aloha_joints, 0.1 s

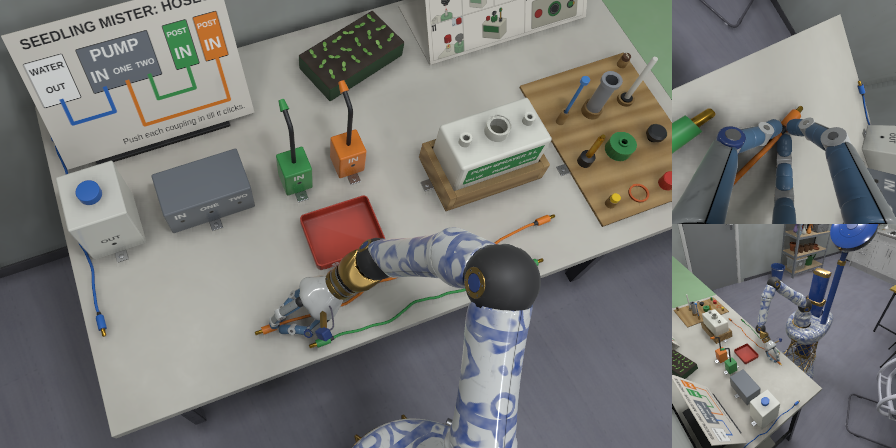R joints 45 47 31 115 45 40 -77, 493 47 17, 17 74 -65, 92 12 38, 8, tips 0 -11 146, 10 6 147, -11 7 147. Torso joints 459. Base. Camera 175 170 1242, 32 -25 -91, -58 -81 2
[0.786, 0.826, 0.538, 2.002, 0.782, 0.698, -1.350, 0.06, 0.000, -0.011, 0.146, 0.010, 0.006, 0.147, -0.011, 0.007, 0.147, 0.459, 0.000, 0.000, 0.000]

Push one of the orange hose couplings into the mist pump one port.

[0.786, 0.814, 0.540, 2.005, 0.782, 0.703, -1.343, 0.00, 0.000, -0.005, 0.145, 0.002, 0.001, 0.143, -0.002, 0.001, 0.143, 0.459, 0.000, 0.000, 0.000]
